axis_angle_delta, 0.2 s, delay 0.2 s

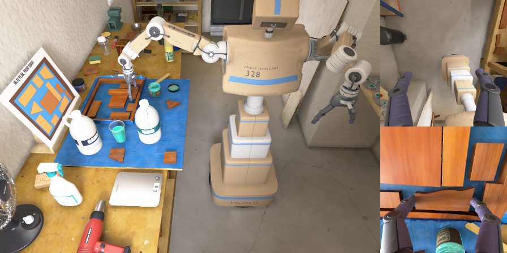R -44 -750 39, 0 0 -100, -100 4 0, 109, tips 0 -64 147, 0 62 147. L 470 198 284, 0 0 -100, 0 -100 0, 126, tips 0 75 146, 0 -74 147. Base. Camera 1237 -352 1056, -69 -3 -72, -1 100 -3

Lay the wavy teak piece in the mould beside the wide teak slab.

right position: 0.0 0.2 -0.7; rotation: -0.99 0.10 0.04 0.1; gripper: 9.5; thumb: 0.0 1.8 0.2; index: 0.0 -2.7 0.2
left position: 0.0 0.0 0.0
base: 0.0 0.0 0.0
